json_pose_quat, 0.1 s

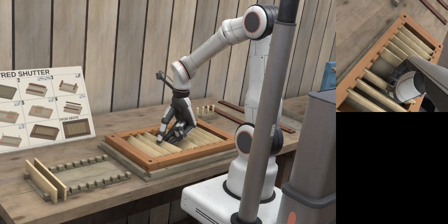R 489 13 59, 1 58 -81, 1 -81 -58, 4, tips 23 54 176, 33 79 178, 9 79 177, -15 61 80, -31 60 72. Base. Camera -679 1062 725, 70 -63 -33, -64 -76 11
{"arm": {"position": [0.489, 0.013, 0.059], "rotation": [0.304, -0.953, -0.003, -0.008], "gripper": 0.004, "thumb": [0.023, 0.054, 0.176], "index": [0.033, 0.079, 0.178], "middle": [0.009, 0.079, 0.177], "ring": [-0.015, 0.061, 0.080], "little": [-0.031, 0.060, 0.072]}, "base": [0.000, 0.000, 0.000]}

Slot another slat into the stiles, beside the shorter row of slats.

{"arm": {"position": [0.489, 0.017, 0.054], "rotation": [0.305, -0.952, -0.003, -0.009], "gripper": 0.000, "thumb": [0.023, 0.064, 0.173], "index": [0.033, 0.075, 0.177], "middle": [0.009, 0.075, 0.176], "ring": [-0.014, 0.061, 0.080]}}
